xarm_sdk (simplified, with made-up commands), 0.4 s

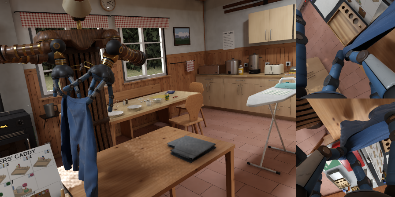R 490 -284 1300, 0 -1 -100, 37 -93 1, 0, tips 0 -9 178, 116 0 177, 3 11 177, -116 0 177. L 821 -254 1303, 5 -57 -82, -100 -8 0, 0, tips 0 6 180, 124 0 174, 8 -7 182, -115 0 177. Base. Camera 1796 -565 1481, -82 53 -20, 56 82 -10
right.set_servo_cartesian([490.1, -284.3, 1299.7, 179.6, -0.1, 22.0])
right.set_gripper_position(0)
right.move_thumb(0.0, -8.8, 178.0)
right.move_index(115.5, 0.0, 177.2)
right.move_middle(3.1, 10.8, 177.2)
right.move_ring(-115.5, 0.0, 176.8)
left.set_servo_cartesian([820.5, -253.6, 1303.0, -179.9, -35.2, -85.7])
left.set_gripper_position(0)
left.move_thumb(0.0, 5.9, 179.5)
left.move_index(123.9, 0.0, 174.2)
left.move_middle(8.2, -7.0, 182.2)
left.move_ring(-115.2, 0.1, 177.0)
base.move(0.0, 0.0, 0.0)

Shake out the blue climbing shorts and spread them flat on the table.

right.set_servo_cartesian([486.1, -249.6, 1260.2, 179.8, -0.2, 22.0])
right.move_thumb(0.0, 21.1, 154.3)
right.move_middle(-0.1, -29.6, 142.3)
right.move_ring(-115.4, 0.0, 176.5)
left.set_servo_cartesian([816.7, -219.6, 1262.8, -180.0, -33.7, -86.0])
left.move_thumb(0.0, -28.3, 153.0)
left.move_index(128.9, 0.0, 170.2)
left.move_middle(0.2, 47.4, 137.2)
left.move_ring(-115.1, 0.0, 177.0)
